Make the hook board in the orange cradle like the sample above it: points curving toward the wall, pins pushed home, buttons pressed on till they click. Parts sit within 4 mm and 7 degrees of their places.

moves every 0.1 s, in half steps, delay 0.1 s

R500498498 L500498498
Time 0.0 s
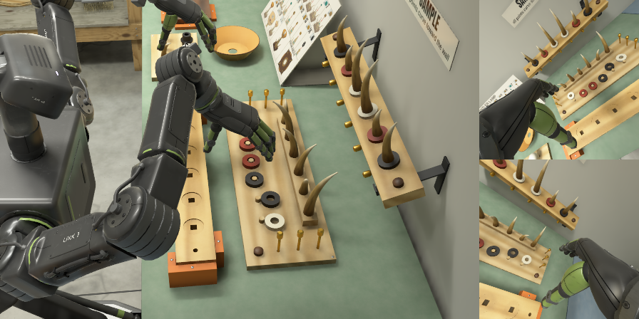C544 R506697470500600500600500501096t515488623i521606624m504606625r487607622l472604602e470668395 L476695556501600500400501498096t515512623i521394624m504394625r487393622l472396602e393681590

hold
Li501500500r500511501l500502501
Li502500500m501500500r500542494l502524507
Li502500500m502500500r502563467l506554496
Lr503549448l507560468
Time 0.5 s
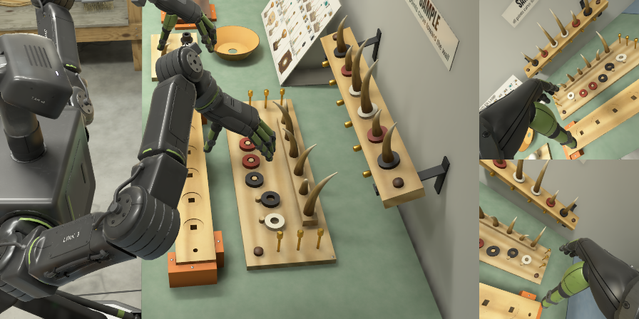C544 R506697470500600500600500501096t515488623i521606624m504606625r487607622l472604602e470668395 L476695556501600500400501498096t515512623i523395624m505394625r487425619l473412608e393681590

Ll505537455
Ll501510466
hold
Lr500500498l500498495
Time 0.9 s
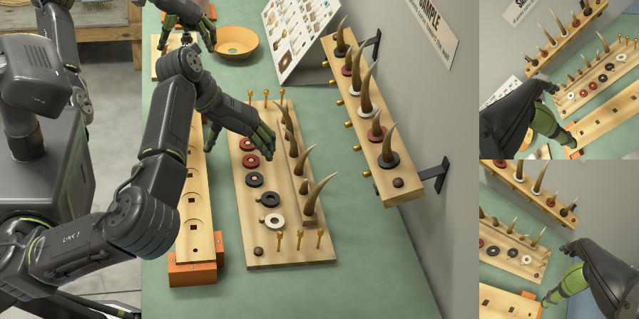C544 R506697470500600500600500501096t515488623i521606624m504606625r487607622l472604602e470668395 L476695556501600500400501498096t515512623i523394624m506394625r490460571l478462564e393681590

Lr500499496l501499497
Ri501500500r500489501l500498501
Ri502500500m501500500r500458494l502476507 Lr500500498l500500499
Ri502500500m502500500r502437467l506446496 Lr500500499
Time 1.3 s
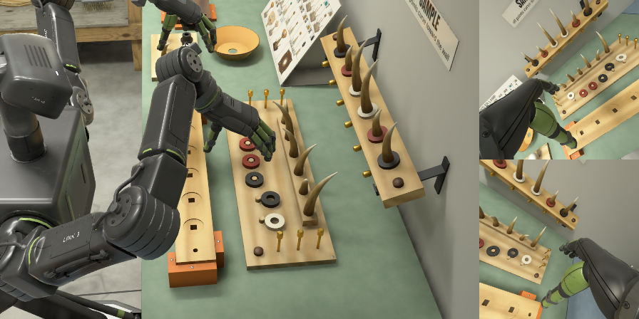C544 R506697470500600500600500501096t515488623i522605624m504606625r487598622l472602604e470668395 L476695556501600500400501498096t515512623i523394624m506394625r490460567l479461560e393681590

Rm502500500r503451448l507440468
Rr502479458l505463455
Rl501490466
hold
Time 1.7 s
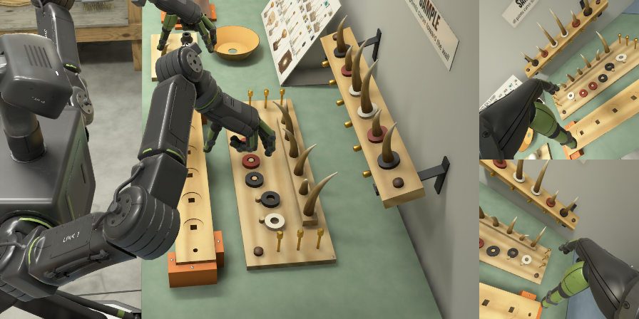C544 R506697470500600500600500501096t515488623i523606624m506606625r490540572l479537569e470668395 L476695556501600500400501498096t515512623i523394624m506394625r490460566l479461560e393681590

Rr500500498l500502495
Rr500500498l500501497
Rr500500498l501500498 L498498500
Rr500500498 L498500504496498498500
Rr500500498 L500502508494498498500
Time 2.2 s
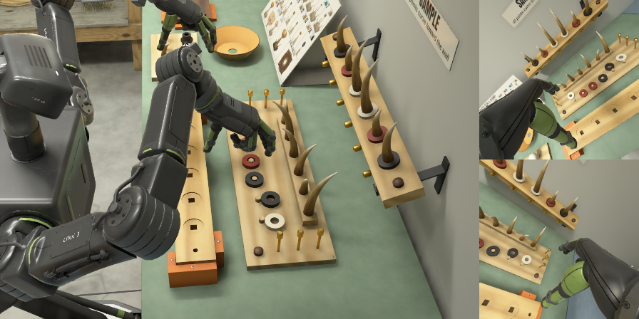C544 R506697470500600500600500501096t515488623i523606624m506606625r490539569l478539560e470668395 L475695556501600500400501498096t515512623i523394624m506394625r490460566l479461560e393681590

L500504512492496498500e494518508
Rr500501499 L498506516490496498500e490522508
L498508518488496496500e492532512
L502512518486496496500e496540516
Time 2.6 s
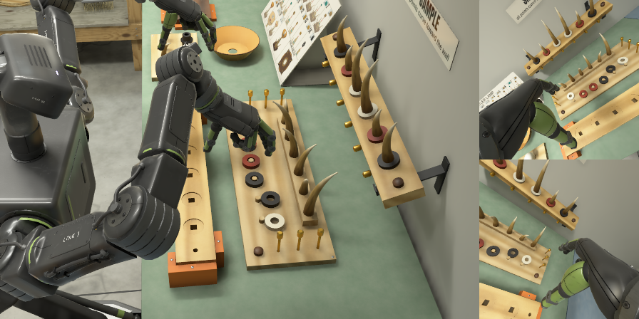C544 R506697470500600500600500501096t515488623i523606624m506606625r490540567l479539560e470668395 L475696559502600493400502495096t515512623i523394624m506394625r490460566l479461560e392685592

L504514518486496496500e500542516
L506516516484498496500e502544516
L510520514482500498500e508548518
L514522508482502498500e514550518
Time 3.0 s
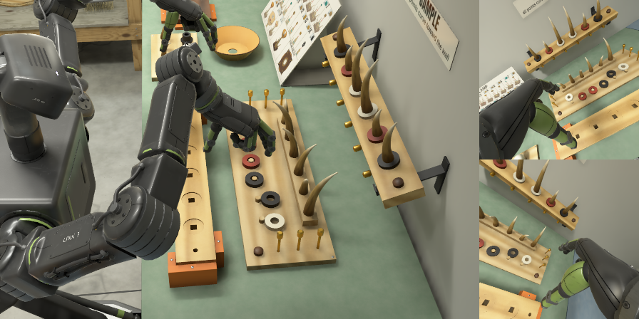C544 R506697470500600500600500501096t515488623i523606624m506606625r490540567l479539560e470668395 L476700563505598481400504492096t515512623i523394624m506394625r490460566l479461560e391695595

L518524502482502498500e520550515
L522522495484504498500e526552515
L526522487484508498500e536546513
L531520479486510498500e542544513
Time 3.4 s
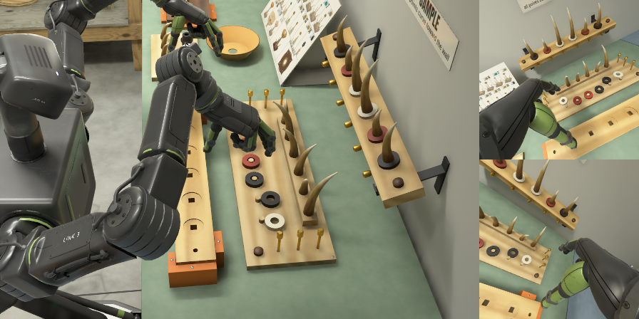C544 R506697470500600500600500501096t515488623i523606624m506606625r490540567l479539560e470669395 L480705563506594468400504494096t515512623i523394624m506394625r490460566l479461560e396706599

L535518471488510498500e548534509
L537514463490512500500e552526507
L537510455494514500500
L537506449496516500500e562514500
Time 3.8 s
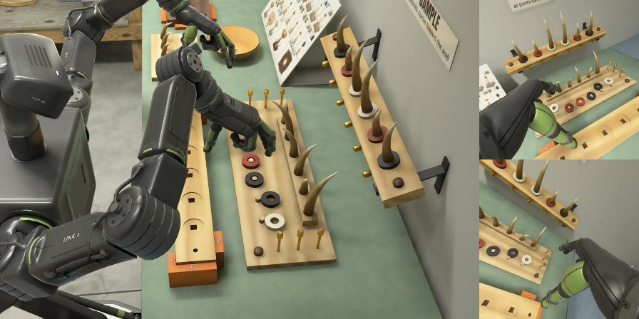C544 R506697470500600500600500501096t515488623i523606624m506606625r490540567l479539560e470668395 L488709557503591458400505502096t515512623i523394624m506394625r490460566l479461560e407714601

Re500496502 L535504445500516500500e558500497
L533498443504514500500e554488493
L530492437508516500500e560478488
L526492439512514500500e554470487
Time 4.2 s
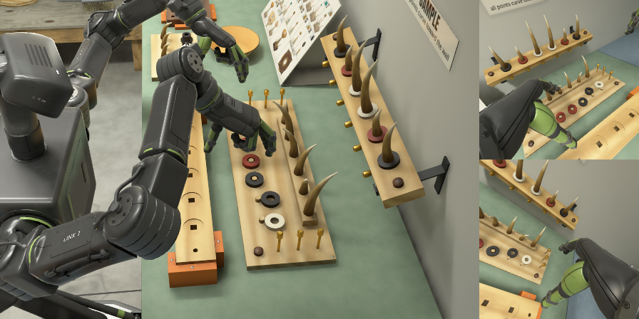C544 R506697470500600500600500501096t515488623i523606624m506606625r490540567l479539560e470668395 L496710546498591458401504513096t515512623i523394624m506394625r490460566l479461560e420714600

L523492445514512498500e548466485
L519490450514510498500e544462483
L517490456516508498500e534456483
L513488462518506498500e526454483
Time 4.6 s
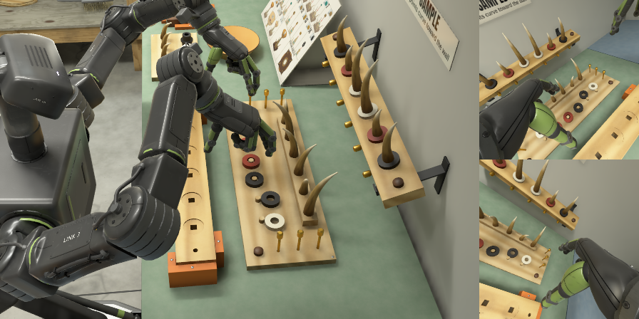C544 R506697470500600500600500501096t515488623i523606624m506606625r490540567l479539560e470668395 L501709534495594468403503524096t515512623i523394624m506394625r490460566l479461560e432707597

L511486468520504497500e522452481
L509488472520502497500e516452482
L507488478518500496500e510454482
L506488484516500496500e506460484
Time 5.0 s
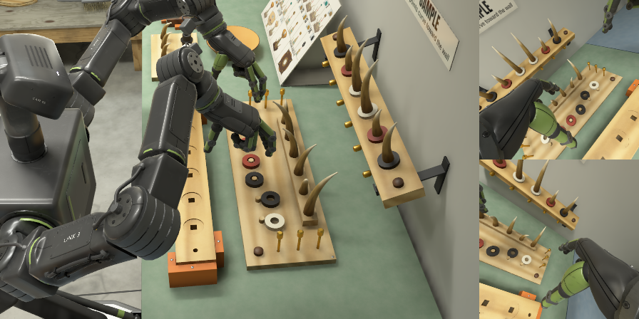C544 R506697470500600500600500501096t515488623i523606624m506606625r490540567l479539560e470668395 L504707528495598482404500527096t515512623i523394624m506394625r490460566l479461560e437696592

L504488488516498496500e502462484
L502488492516498498500e500464486
L502490494512498498500e498470488
L502492496510498498500e498478490
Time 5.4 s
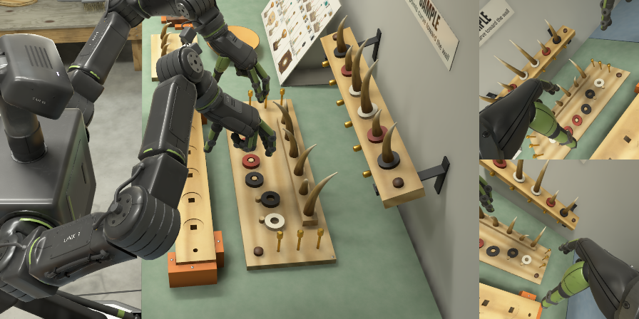C544 R506697470500600500600500501096t515488623i523606624m506606625r490540567l479539560e470668395 L506705526498600494403500526096t515512623i523394624m506394625r490460566l479461560e438687589

L500492498508498498500e498484492
L498492498506498498500e498488496
L498496498e498494498
hold
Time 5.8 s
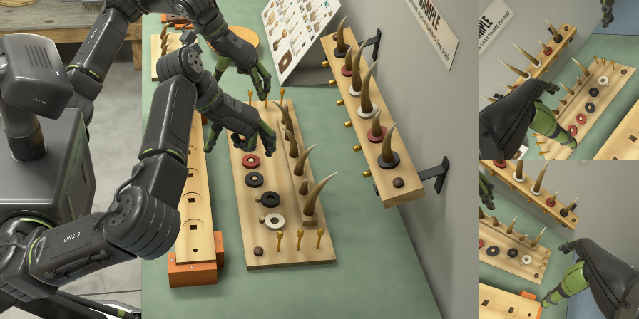C544 R506697470500600500600500501096t515488623i523606624m506606625r490540567l479539560e470668395 L506704526500600500403500524096t515512623i523394624m506394625r490460566l479461560e437683587

hold
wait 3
L496496496
L496494496
hold
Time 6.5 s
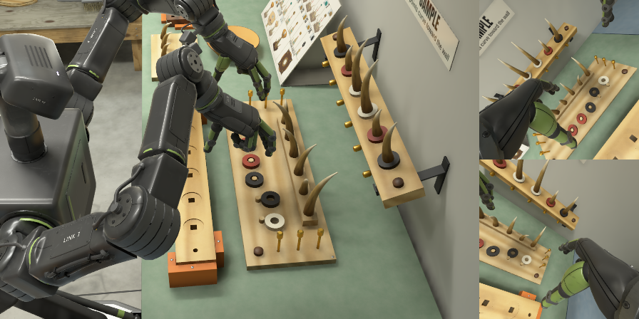C544 R506697470500600500600500501096t515488623i523606624m506606625r490540567l479539560e470668395 L506704526500600500403500524096t515512623i523394624m506394625r490460566l479461560e437683587

hold
hold
R496500498
R494502502504500502500
R492504506510500506500
